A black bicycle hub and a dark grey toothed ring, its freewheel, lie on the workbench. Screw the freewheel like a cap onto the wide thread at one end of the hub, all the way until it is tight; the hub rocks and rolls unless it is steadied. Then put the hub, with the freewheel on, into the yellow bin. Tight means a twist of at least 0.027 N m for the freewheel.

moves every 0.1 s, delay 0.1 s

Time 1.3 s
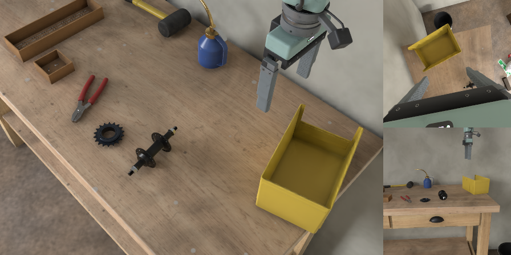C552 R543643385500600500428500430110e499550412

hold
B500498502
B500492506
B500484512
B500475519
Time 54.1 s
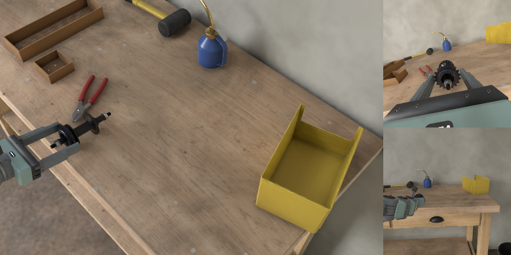C552 R425704404570523567569500428075e321668354

hold
hold
R508499492
R517498482501500499500
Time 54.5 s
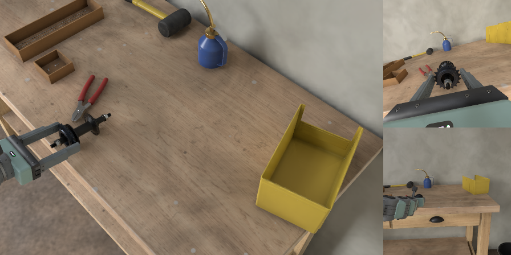C552 R425704404570523567569500428075e321668354

R529498470501500498500
R534500464
R539498459501501499500
R539499458501501499500
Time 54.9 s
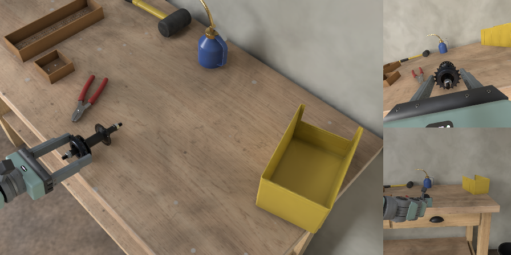C552 R435703394570520568570500428075e332669347

R538499459501501499500
R539499459501501499500
R537498460
R538498458500501499500
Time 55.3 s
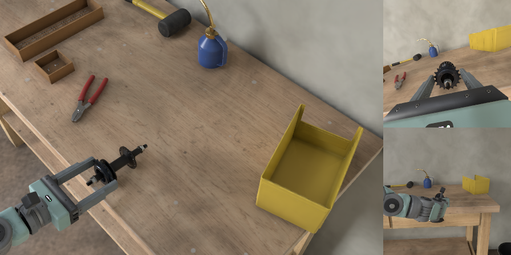C552 R452703376571517569570501428075e350669336

R538499459500501498500
R535499462501501499500
R523499475500501500500
R505499494
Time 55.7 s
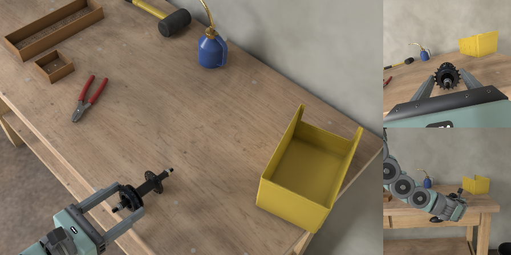C552 R468703359572514568569500428075e370664324

R483500519
R468501535499500501500
R461501542e451512529
R461500542500499501500
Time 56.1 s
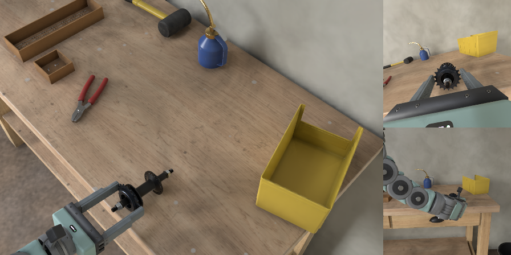C552 R464703364572517568569500427075e363666328

R461500542500499501500
R461500542500499501500
R461500542500499501500
R463500540
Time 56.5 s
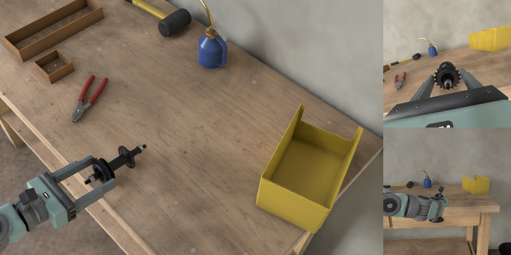C552 R447703381571520567569500427075e343669340

R462500541500499501500e462499524
R463500541499499501500e463497521
R470500532499499501500
R478499524
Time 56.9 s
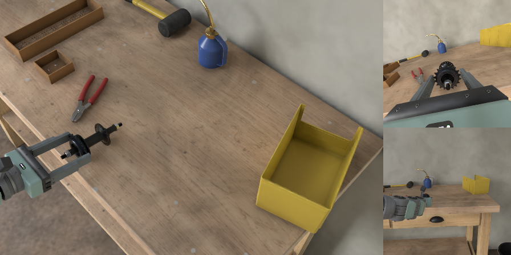C552 R431703398571522567568500427075e326668350

R489500511
hold
R501499499
hold
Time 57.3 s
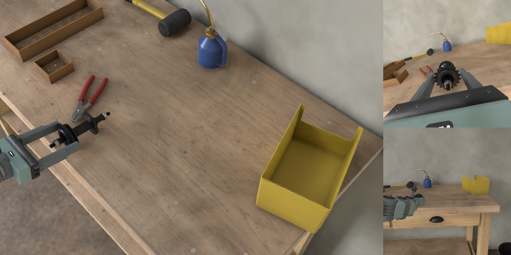C552 R424703404570522567569500428075e320668354

hold
hold
hold
hold
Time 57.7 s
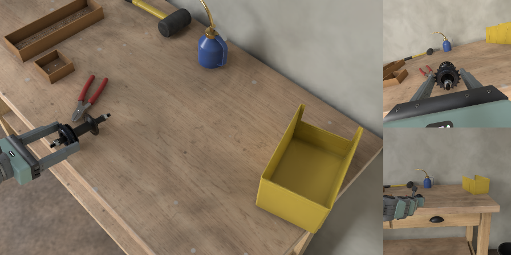C552 R425703404570523567569500428075e320668354

R509499492
R518499482501500499500
R530498469501500498500
R535499462502500498500
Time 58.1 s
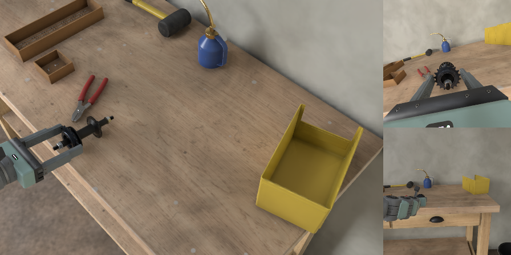C552 R428703401570522568569500428075e324668352

R540498457502501498500
R539499457501501498500
R539499457501501498500
R537499460501501498500
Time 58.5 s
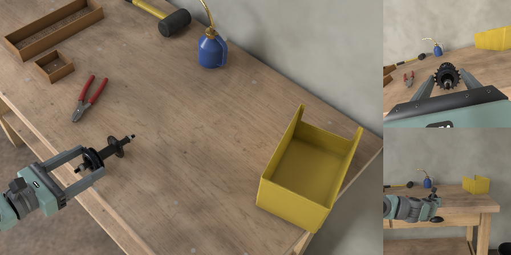C552 R444702384571517569570500428075e341670342

R524498475
R505499494
R482500519500500501500
R468500534499500502500e463502520
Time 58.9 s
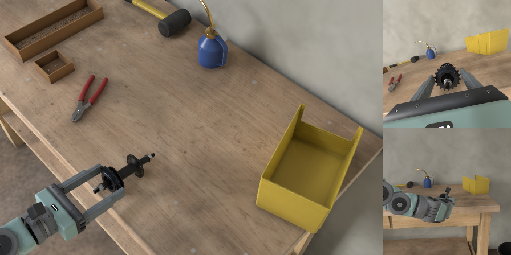C552 R454702373572515568569500428075e352669335

R460501543499500502500
R459500545499499501500
R460500543499499501500
R463500540499499502500
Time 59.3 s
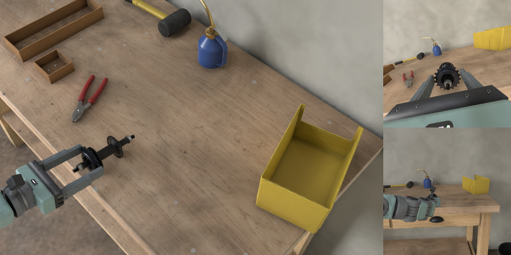C552 R439702389572519567568500427075e334669345

R477500525
R494500507
R517499483501499499500
R532499466502499498500
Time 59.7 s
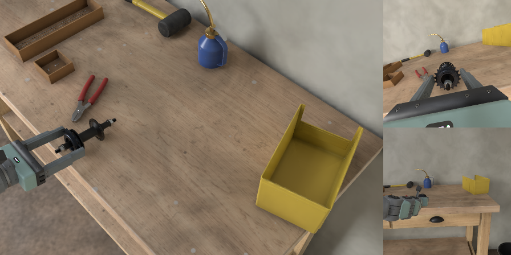C552 R429702400571521567569500427075e324668352

R542499456501500498500e541503470
R541499456501501498500e541500469
R540499457501502498500
R537499460502501498500
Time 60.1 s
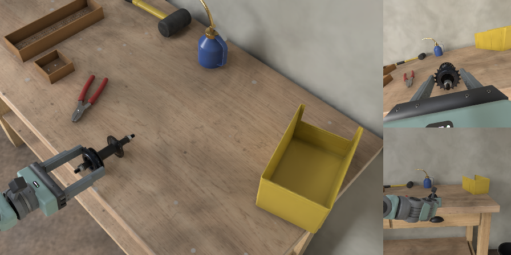C552 R444702384571517569570500428075e341670341

R523499474
R506499493
R483500519499500501500
R468501535498500502500
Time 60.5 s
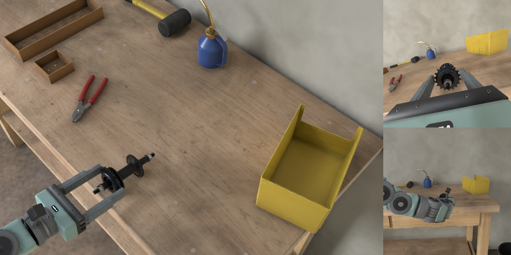C552 R454702373571515568569500428074e352669334

R459501543498500502500
R458500545499499502500
R461500543499499502500e459498524
R462500542499499502500e462497521
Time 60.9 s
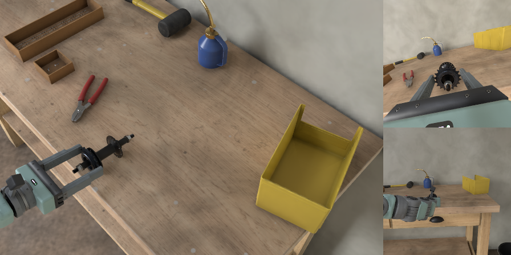C552 R439702389571520567569500427074e335669345

R468500534
R477500525500499501500
R489500512
R496499504
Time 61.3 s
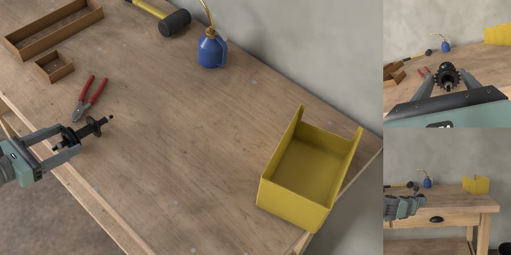C552 R426702403571522567569500427074e321668353

hold
hold
hold
hold
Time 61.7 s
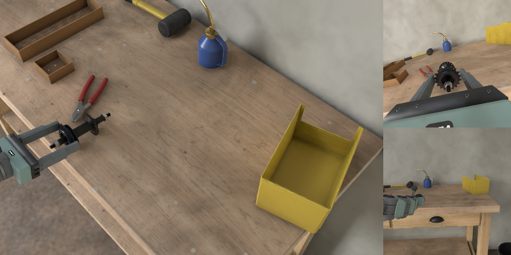C552 R425702404570523567569500428074e320667354

R501499499
hold
hold
hold
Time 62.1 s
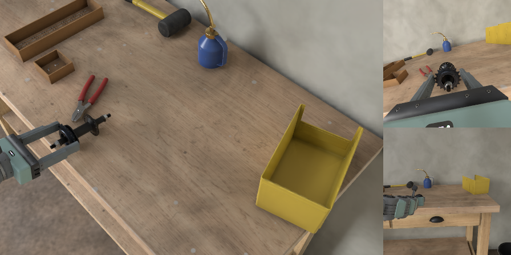C552 R425702404570523567569500428073e321667353

R500500500501500498500
R500500500502500497500
R500501500504500497500
R499501500504500496500
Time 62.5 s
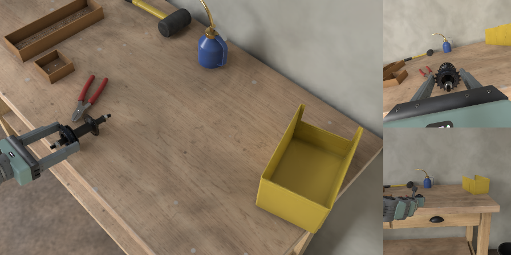C552 R425702404571520568569500428073e321668354

R499501500504500496500
R499501499502500497523
R499501500501500499500
hold
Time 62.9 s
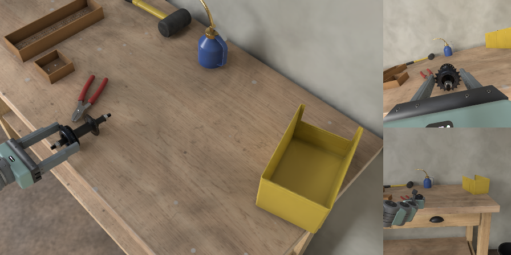C552 R425703404572512569569500428073e322670357

hold
R500501500
hold
hold
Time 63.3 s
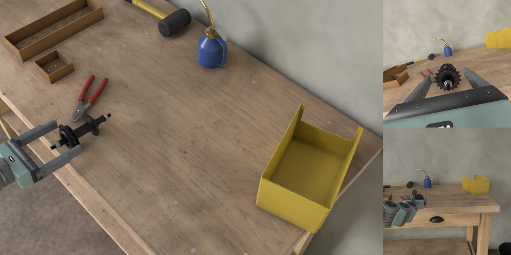C552 R425703404572512569569500428096e322670357

hold
hold
hold
R499501500
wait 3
R500496500499500501500
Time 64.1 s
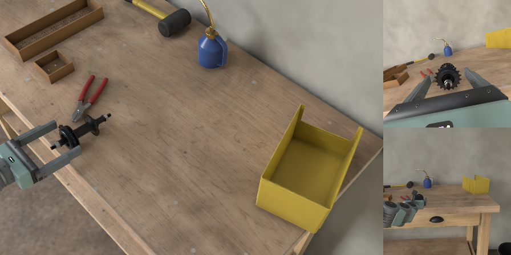C552 R424703404572512569569500428096e322670357

R500490500498500502500
R499482500497500503500
R500475500496500505500
R502474500494498509500
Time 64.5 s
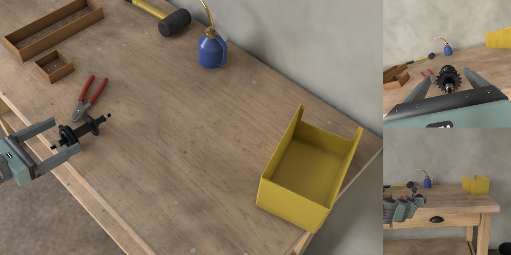C552 R424699404571517568569500428096e320668355

R505475502493496513460
R508482504492494518460e530484482
R510492504491493523460e545486499
R513500500490493527500
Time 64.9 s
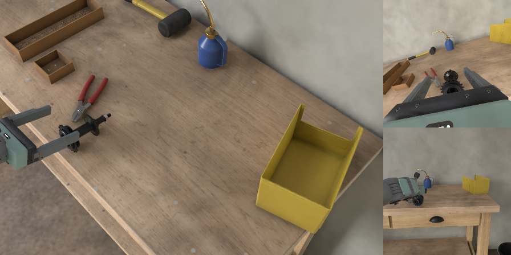C552 R425690405561538570573506432096e325661344

R512505498489491530460
R511506498488490530463
R509505498488489530500
R508503499489489530500
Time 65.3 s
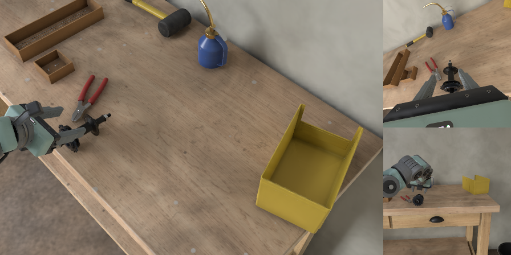C552 R430691405533567566574525437061e353655347

R508501499489490529500
R505501500489490527500e580470498
R504501499490491524500e572468490
R506500496491493521500e564466495
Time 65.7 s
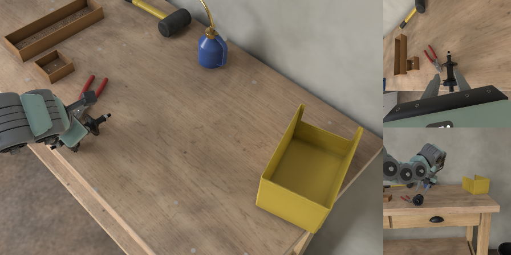C552 R432693405493582556568545442042e387645349

R506501498493494518500e553467506
R506503499493495515500e543469516
R504505499494496512500
R502506500496498507500
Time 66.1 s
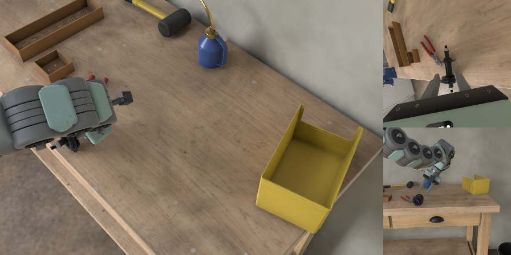C552 R435694404466582546559557443042e410632350

R501506499498499503500
R499504499
hold
hold
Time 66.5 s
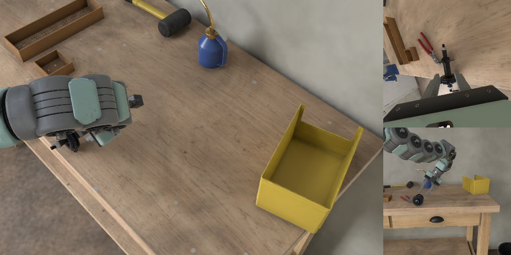C552 R435696404458580542556559442042e416628355

hold
R498504502499502500500
R496509504499503500500
R492515507499504500500
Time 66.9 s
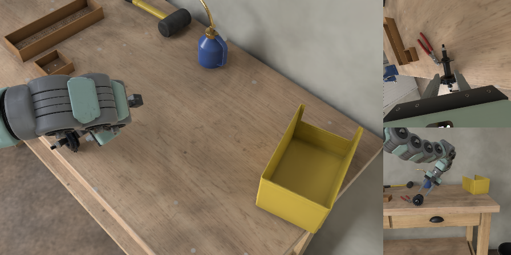C552 R435697404459581542556559441042e415629355

R491519509499504500500
R490521510499503501500
R492519511500502500500
R494514509
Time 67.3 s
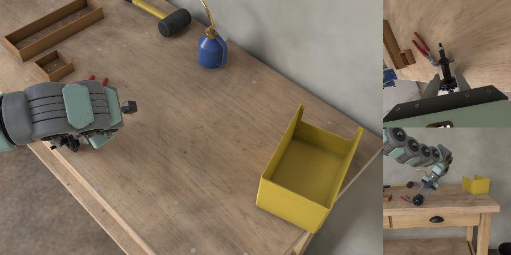C552 R431704408460581543552558437042e411634357

R495509504
R499504502
Re500494499
R500500500
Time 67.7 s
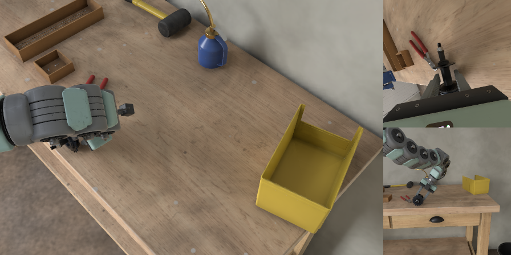C552 R429709410461581543552558437042e409637359

R501499500499501500460
R500500499499501500460
R500500500500500500460
hold
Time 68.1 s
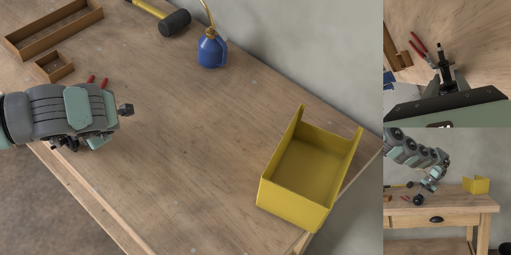C552 R429709410461581543551558436042e409635358

R500500500500500500467
hold
hold
hold
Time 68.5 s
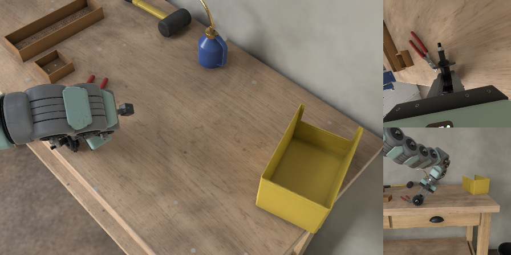C552 R429708410461581543551558437024e409635358

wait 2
R500501499498500498500
R501502499496499495500
R500503499492498492500
R500503499489498489500
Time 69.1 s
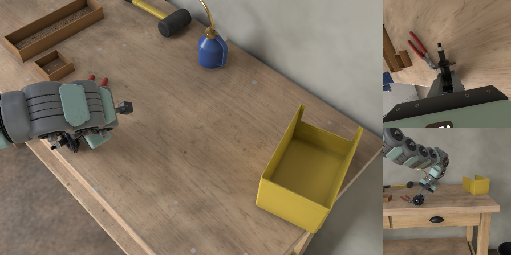C552 R430708410464584541553555435024e408635358

R500503499487498487500
R501503499487498486500
R501503499487498486500
R501503498486498487500
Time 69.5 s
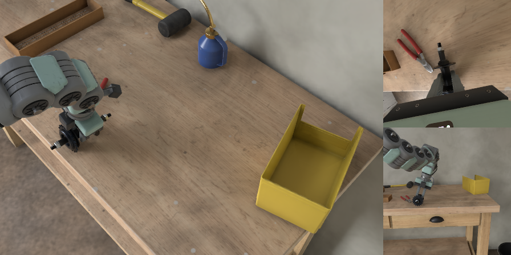C552 R430709410479595523564531429024e401636361

R500503498486498488500e490494512
R500502498487498489500
R501502498490498492500
R500501499493499494500e495497508
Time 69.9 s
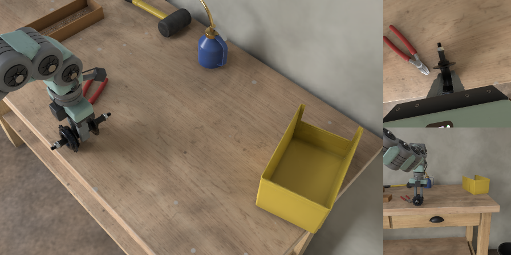C552 R430709409498600504569505428024e396634365

hold
hold
hold
R501502498498500497500
